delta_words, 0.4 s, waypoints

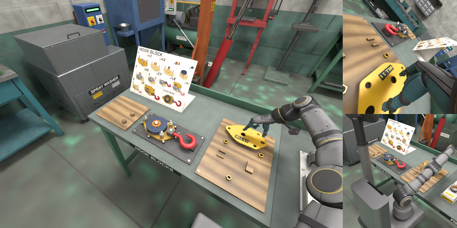R 383 530 428, 1 100 0, -88 1 48, 49, tips 13 -4 104, 13 79 107, 5 36 62. Base. Camera 589, 0 70 72, 100 0 0

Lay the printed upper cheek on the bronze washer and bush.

R right 12 down 16 away 2 cw 4 open 1t500500500i500504499m500500500 B501499500
